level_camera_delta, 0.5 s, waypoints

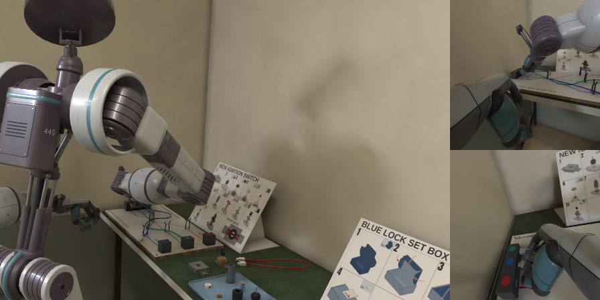R -353 643 2056, -27 73 63, 94 7 33, 0, tips 20 43 133, 28 71 136, 9 56 78. L -510 670 1826, 56 83 4, -32 26 -91, 10, tips 24 -37 134, 26 -79 135, 8 -54 93. Base. Camera 1481, 1 17 99, 100 -6 0

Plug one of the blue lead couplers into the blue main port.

R498500503504500494499t507519491i503481489m500500500 L500501501t500499499i500500500m500500500 B500500500
